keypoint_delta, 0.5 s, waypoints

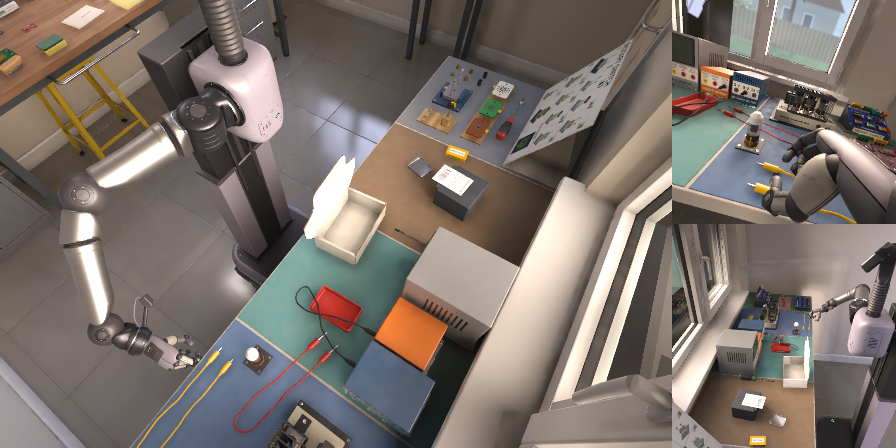R -376 929 208, 51 81 28, 64 -15 -75, 12, tips 14 22 90, 14 57 91, 5 36 62, -8 34 56. Base. Camera 1003, -4 86 51, 100 4 0

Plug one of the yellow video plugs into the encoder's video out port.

R517526487444510522459519523t500500500i500500500m500500500r500500500 B500500500
